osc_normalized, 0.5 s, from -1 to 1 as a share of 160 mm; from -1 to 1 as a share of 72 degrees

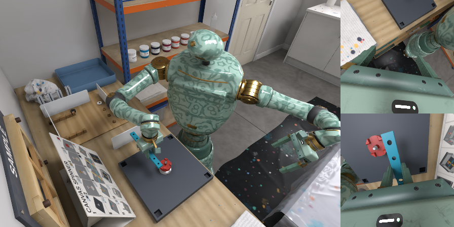R 480 -105 138, 0 -1 -100, 87 -49 0, 23. L 361 411 274, 14 -54 -83, -96 -27 1, 110. Base. Camera 977 171 934, -68 -26 -68, -39 92 4

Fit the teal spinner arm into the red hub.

[0.168, 0.508, 0.010, 0.000, 0.000, 0.000, 0.71, 0.001, 0.002, -0.001, 0.000, 0.000, 0.000, -1.00, 0.000, 0.000, 0.000]
